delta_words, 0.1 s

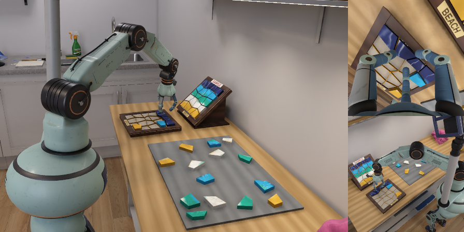R -41 577 1618, -8 98 18, 54 19 -82, 47, tips 0 -31 147, 27 16 147, -27 16 147. Base. Camera 654, 1 36 93, 100 -1 0

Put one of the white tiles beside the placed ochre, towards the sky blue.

R right 28 up 1 near 32 tipnear 1 ccw 10 tipright 2 close 1t500501500i500500500m500500500 B500500500
